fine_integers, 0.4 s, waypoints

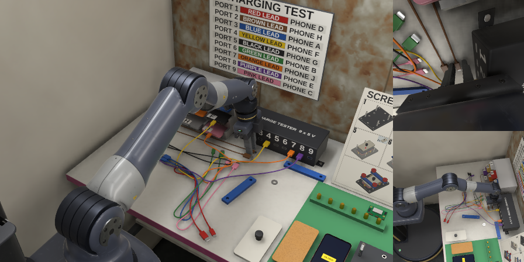R 702 -48 13, 1 -18 -98, 100 5 0, 19. Base. Camera -325 -537 980, 65 44 -62, 55 -83 -2
70239,-4841,1257,20676,21835,-1821,1869,0,0,0

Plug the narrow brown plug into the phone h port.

70252,-4868,1171,20679,21836,-1827,0,16,0,2
